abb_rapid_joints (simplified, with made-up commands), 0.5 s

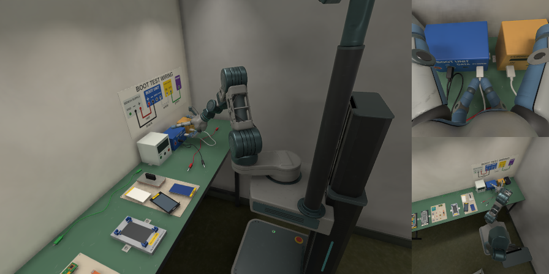R joints -23 76 23 117 -37 10 98, 631 -163 55, 69 6 -72, -49 -70 -53, 119, tips 0 -126 136, 126 0 136, 0 12 158, -14 0 158. Torso joints 540. Base. Camera 6 752 635, 43 -76 -49, -89 -44 -9
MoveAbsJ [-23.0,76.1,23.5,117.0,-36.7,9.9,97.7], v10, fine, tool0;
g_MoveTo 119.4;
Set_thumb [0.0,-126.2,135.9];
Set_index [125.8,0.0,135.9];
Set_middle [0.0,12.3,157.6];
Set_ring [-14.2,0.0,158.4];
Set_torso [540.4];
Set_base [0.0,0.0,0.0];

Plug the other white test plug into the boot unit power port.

MoveAbsJ [-22.9,76.6,23.3,117.7,-37.3,9.4,97.1], v20, fine, tool0;
g_MoveTo 104.4;
Set_thumb [0.0,-126.0,136.1];
Set_index [125.7,0.0,136.2];
Set_middle [0.0,-2.9,149.6];
Set_ring [-0.8,0.0,152.1];
Set_base [0.4,0.0,0.1];
